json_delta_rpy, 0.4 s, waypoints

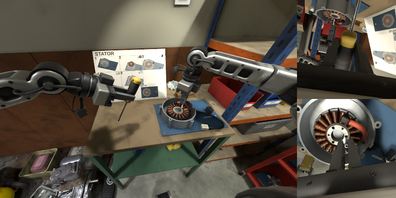R 431 -274 100, 0 0 -100, 54 -84 0, 8. L 421 -24 194, 21 -81 -55, 97 25 0, 30. Base. Head -14 40. Camera 122 -21 419, 74 -19 -65, -25 -97 0

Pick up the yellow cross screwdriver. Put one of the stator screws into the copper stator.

{"right": {"position": {"x": -0.5, "y": -0.6, "z": -8.1}, "grip": 0.00}, "left": {"position": {"x": -0.1, "y": 0.0, "z": 0.2}, "grip": 0.18}, "base": {"forward": 0.0, "left": -0.1, "turn_left": 0.0}}
